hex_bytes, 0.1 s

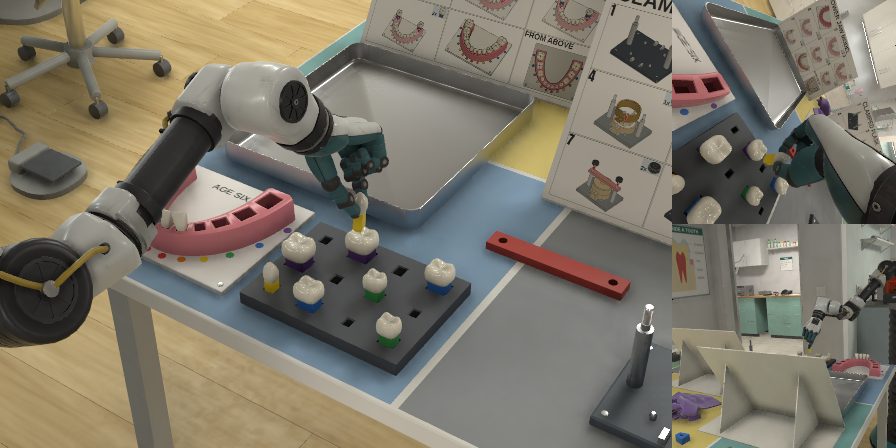R 6 769 1057, 33 94 -13, 38 0 92, 3, tips 15 35 124, 16 62 126, 7 44 66, -10 41 58, -22 40 53. Base. Camera 884, -1 60 80, 100 2 0

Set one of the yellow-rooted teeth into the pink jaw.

90D7F178B7BF803745FFF8008008008008008008018007EE8018097F1800800800800800800
